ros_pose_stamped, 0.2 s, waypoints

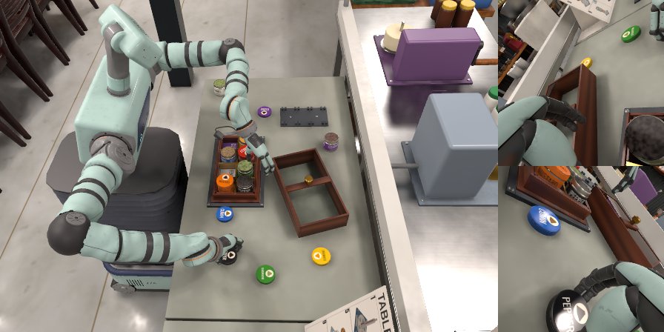R 428 -395 815, 0 0 -100, 71 71 0, 50, tips 13 7 105, 20 70 106, 6 70 106. L 515 -132 904, 0 1 -100, -76 65 0, 68, tips 13 1 104, 20 -79 106, 5 -80 105. Base. Camera 565 -943 1873, -6 64 -77, 100 4 -5
right_pose: {position: {x: 0.4276, y: -0.3953, z: 0.8148}, orientation: {x: 0.382, y: 0.924, z: 0.000, w: 0.001}}
right_gripper: {position: 0.0503}
right_thumb: {thumb_x: 0.0126, thumb_y: 0.0070, thumb_z: 0.1046}
right_index: {index_x: 0.0200, index_y: 0.0703, index_z: 0.1056}
right_middle: {middle_x: 0.0057, middle_y: 0.0696, middle_z: 0.1057}
left_pose: {position: {x: 0.5149, y: -0.1323, z: 0.9040}, orientation: {x: -0.420, y: 0.907, z: 0.004, w: 0.004}}
left_gripper: {position: 0.0683}
left_thumb: {thumb_x: 0.0126, thumb_y: 0.0015, thumb_z: 0.1045}
left_index: {index_x: 0.0204, index_y: -0.0792, index_z: 0.1057}
left_middle: {middle_x: 0.0050, middle_y: -0.0796, middle_z: 0.1054}
base: {forward: 0.0000, left: 0.0000, turn_left: 0.000}

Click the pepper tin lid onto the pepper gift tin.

right_pose: {position: {x: 0.4278, y: -0.3951, z: 0.8146}, orientation: {x: 0.383, y: 0.924, z: 0.000, w: 0.001}}
right_gripper: {position: 0.0319}
right_thumb: {thumb_x: 0.0156, thumb_y: 0.0450, thumb_z: 0.0946}
right_index: {index_x: 0.0190, index_y: 0.0523, index_z: 0.1026}
right_middle: {middle_x: 0.0047, middle_y: 0.0516, middle_z: 0.1006}
left_pose: {position: {x: 0.5674, y: -0.0984, z: 0.9102}, orientation: {x: -0.463, y: 0.886, z: 0.005, w: 0.003}}
left_gripper: {position: 0.0676}
left_thumb: {thumb_x: 0.0127, thumb_y: 0.0016, thumb_z: 0.1045}
left_index: {index_x: 0.0204, index_y: -0.0794, index_z: 0.1057}
left_middle: {middle_x: 0.0050, middle_y: -0.0802, middle_z: 0.1054}
